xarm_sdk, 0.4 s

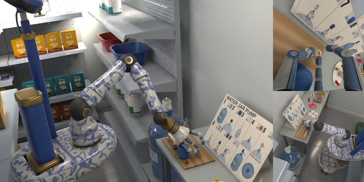R 519 -319 56, 54 -48 -70, -31 -88 36, 33, tips 0 -21 146, 28 16 147, -18 11 147. Camera -461 -1278 1001, 51 76 -41, 80 -59 -9
arm.set_servo_cartesian([518.7, -318.7, 56.1, 152.4, -38.4, -1.7])
arm.set_gripper_position(196)
arm.move_thumb(0.0, -20.8, 146.5)
arm.move_index(27.7, 15.7, 146.5)
arm.move_middle(-17.5, 10.7, 146.6)

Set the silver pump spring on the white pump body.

arm.set_servo_cartesian([519.2, -317.9, 87.8, 152.4, -38.4, -1.7])
arm.set_gripper_position(109)
arm.move_thumb(0.0, -17.4, 145.1)
arm.move_index(28.0, 15.8, 146.6)
arm.move_middle(-14.2, 6.6, 144.7)
